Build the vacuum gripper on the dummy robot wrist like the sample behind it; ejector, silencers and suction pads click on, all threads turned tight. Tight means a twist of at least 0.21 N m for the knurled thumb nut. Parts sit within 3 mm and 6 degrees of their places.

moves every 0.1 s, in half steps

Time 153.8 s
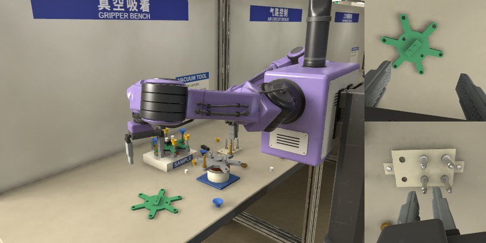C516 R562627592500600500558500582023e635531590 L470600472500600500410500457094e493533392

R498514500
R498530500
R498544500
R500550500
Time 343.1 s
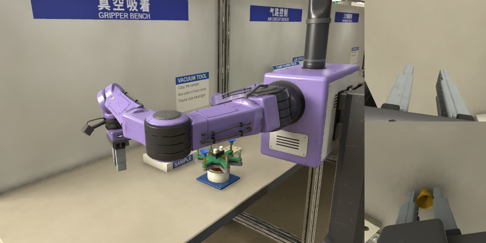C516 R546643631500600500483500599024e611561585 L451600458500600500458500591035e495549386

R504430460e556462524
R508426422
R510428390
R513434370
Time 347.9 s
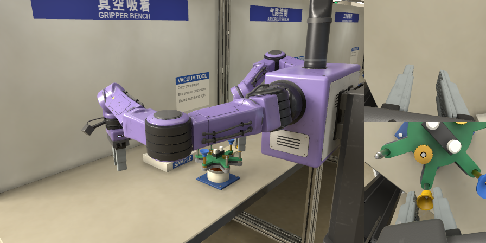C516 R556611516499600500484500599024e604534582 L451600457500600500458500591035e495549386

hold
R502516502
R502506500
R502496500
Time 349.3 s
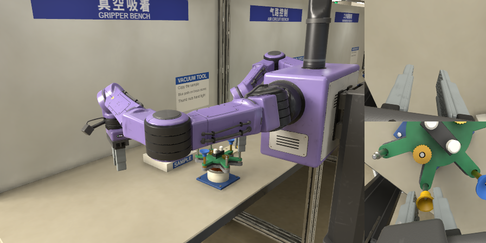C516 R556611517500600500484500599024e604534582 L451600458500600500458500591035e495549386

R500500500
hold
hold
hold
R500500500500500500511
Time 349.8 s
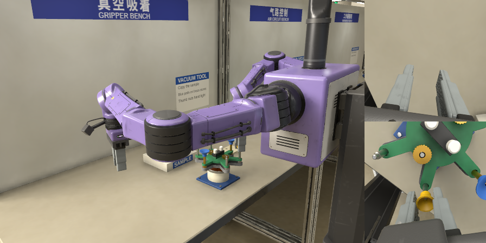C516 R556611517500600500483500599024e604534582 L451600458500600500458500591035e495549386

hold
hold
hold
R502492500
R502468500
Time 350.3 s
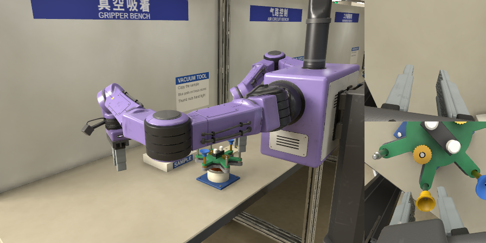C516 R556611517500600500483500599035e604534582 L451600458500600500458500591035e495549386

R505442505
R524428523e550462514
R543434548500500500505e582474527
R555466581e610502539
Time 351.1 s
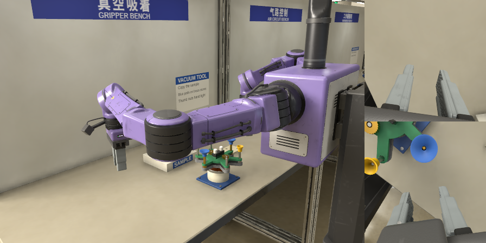C516 R567603540499600499483500599040e631534590 L451600458500600500458500591035e495549386

R556532632
R567530628
R578528624
R588528618
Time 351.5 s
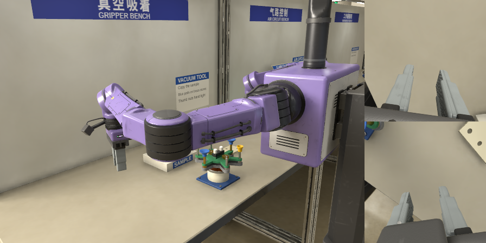C516 R577607560499600499483501599040e653540589 L451600458500600500458500591035e495549386

R595526612
R605526603
R613526595
R621526584
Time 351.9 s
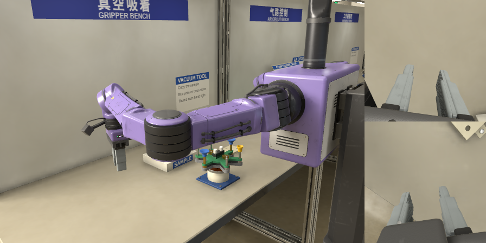C516 R594611577499600500483500599040e675546581 L451600458500600500458500591035e495549386

R627526575
R634528564e605534397
R638530553
R641532539
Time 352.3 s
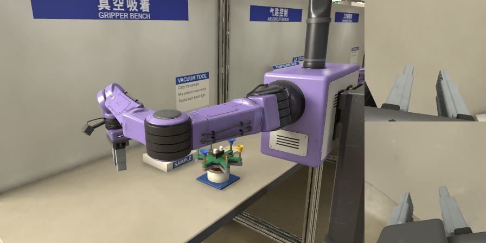C516 R614615587499600500483500599040e693552565 L451600458500600500458500591035e495549386

R643532531
R640534533
R634536542
R624536562
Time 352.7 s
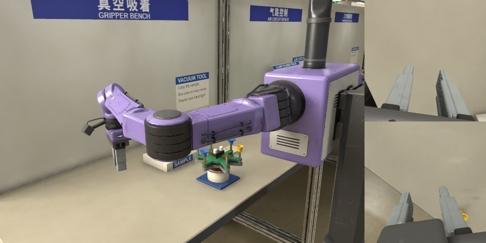C516 R633620591499600500483500599040e704557546 L451600458500600500458500591035e495549386

R616534579
R610532590e504520480
R605536593e496522499
R598546588e492524509
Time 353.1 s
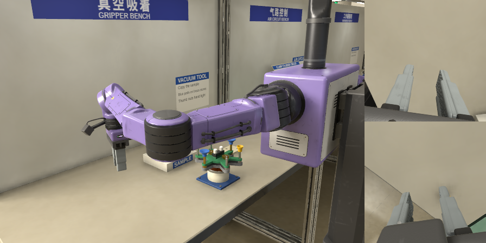C516 R653626606499600500483500599040e705559541 L451600458500600500458500591035e495549386

R586558577
R560564553
R536560532
R515542515
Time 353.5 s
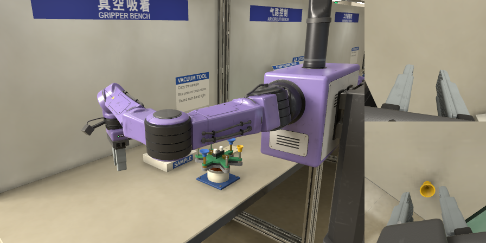C516 R663636615500600499484500599040e704562544 L451600458500600500458500591035e495549386

hold
hold
hold
R500504500
R500516500
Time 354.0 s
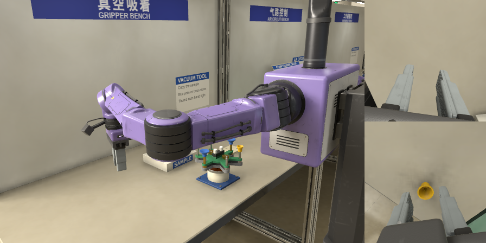C516 R663637615500600500484500599040e703563544 L451600458500600500458500591035e495549386

R500528500
R500534500
R500530500
R498520500
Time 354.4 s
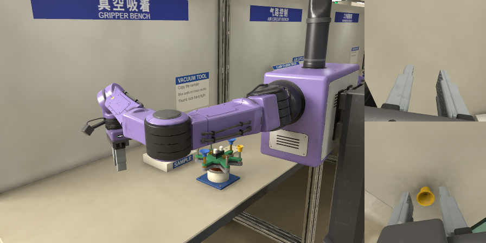C516 R663642615500600500484500599040e703563545 L451600458500600500458500591035e495549386

hold
hold
R500500500500500500460
hold
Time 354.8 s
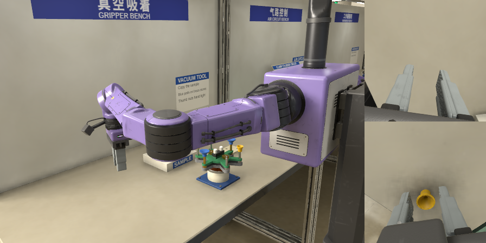C516 R663643615500600500483500599032e703563546 L451600458500600500458500591035e495549386

hold
hold
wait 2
R498476498e504500493
R493452493e507498485
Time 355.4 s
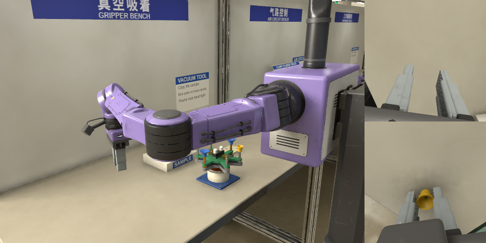C516 R663643615500600500483500599025e703563546 L451600458500600500458500591035e495549386

R469438471e510492480
R440438445e510486482
R414446421e510484484
R401454408e509482488
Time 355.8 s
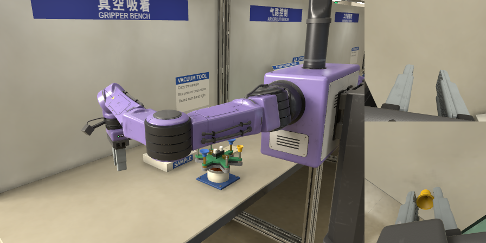C516 R656633609500600501484499599025e705562542 L451600458500600500458500591035e495549386

R395458403e504482499
R394462402e500480512
R388462411e491480535
R380462426e476478565
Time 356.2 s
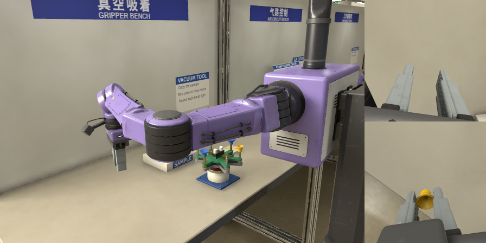C516 R639627594500600501484499599025e705559543 L451600458500600500458500591035e495549386

R372462447e460476594
R365462462e439474616
R360464465
R359466461
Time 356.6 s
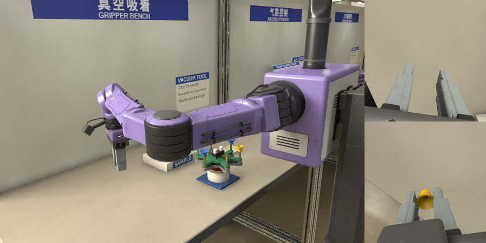C516 R618621586501600500483500599025e697555560 L451600458500600500458500591035e495549386

R363468449
R366468438
R372468427
R379470416
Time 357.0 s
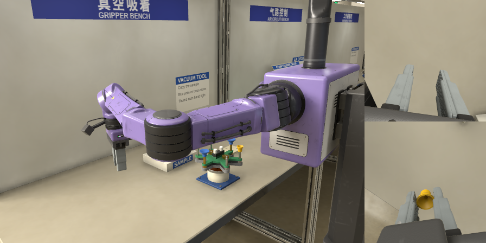C516 R597616577501600500483500599025e680548578 L451600458500600500458500591035e495549386

R387472405
R395472397
R405470388e360458545
R412470380
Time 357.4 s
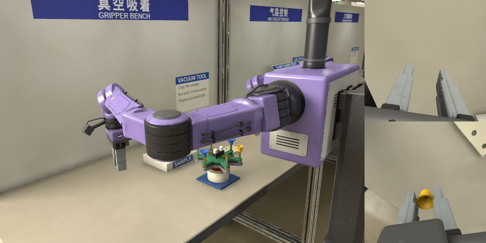C516 R581612564501600500483500599025e657541588 L451600458500600500458500591035e495549386

R424468374
R433468368
R446464364e359448489
R455464362e362452478
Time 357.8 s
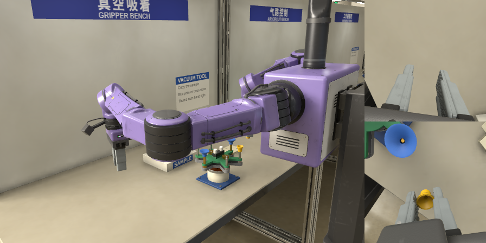C516 R568606542500600501483499599025e634533590 L451600458500600500458500591035e495549386

R453464364e362456465
R443468370e361458453
R425478380e357468440
R409490389e360478428
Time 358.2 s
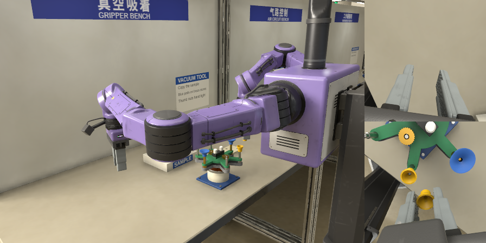C516 R562601523500600501483499599025e612526583 L451600458500600500458500591035e495549386

R397502395e367496423
R399512404e381508422
R418526424e407520436
R441534447e436524454
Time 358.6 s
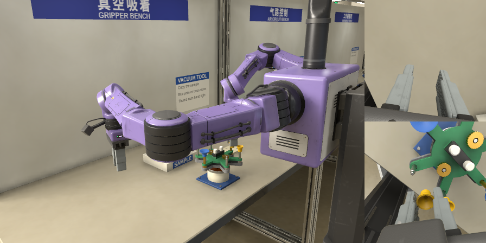C516 R547602507501600501483500599025e592526571 L451600458500600500458500591035e495549386

R467530471e464518474
Re482516488
hold
hold
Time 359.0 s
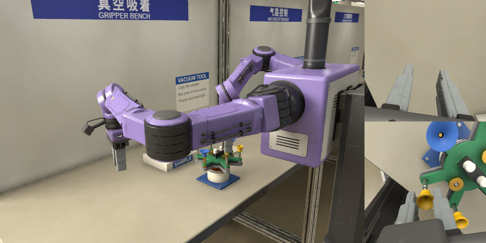C516 R541606502500600500483500599025e587528568 L451600458500600500458500591035e495549386

hold
R500506500
R500514500
R500520500
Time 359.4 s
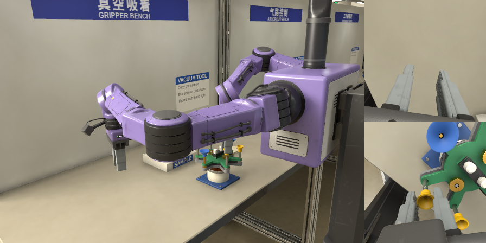C516 R541607501500600500483500599025e587529568 L451600458500600500458500591035e495549386

R500522500
R500522500
R500524500
R500524500
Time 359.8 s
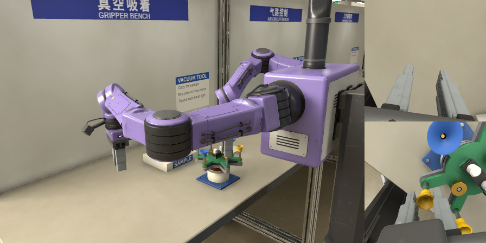C516 R541610501500600500483500599025e586530568 L451600458500600500458500591035e495549386

R502528500
R502528500
R500524500
R500510502
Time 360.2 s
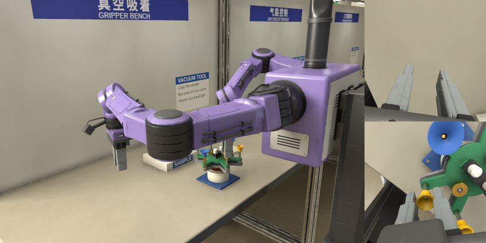C516 R541611501499600500483500599025e586530568 L452600458500600500458500591035e495549386

R500496502e502502502
R502494502
hold
R502494500
